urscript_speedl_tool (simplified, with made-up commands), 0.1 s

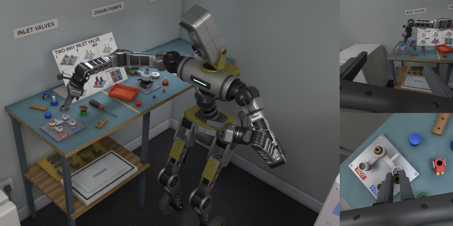R -429 1050 1533, -41 90 -14, -33 0 94, 13. L 213 851 1165, -91 7 40, 40 34 85, 110. Base. Camera 1154, 5 57 82, 100 -8 0

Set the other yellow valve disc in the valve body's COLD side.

right: speedl(in_tool([-0.010, 0.003, 0.091, 0.00, 0.00, 0.00]), a=5)
right: rq_move(248)
left: speedl(in_tool([0.000, 0.000, 0.000, 0.00, 0.00, 0.00]), a=5)
left: rq_move(0)
set_base([0.000, 0.000, 0.00])
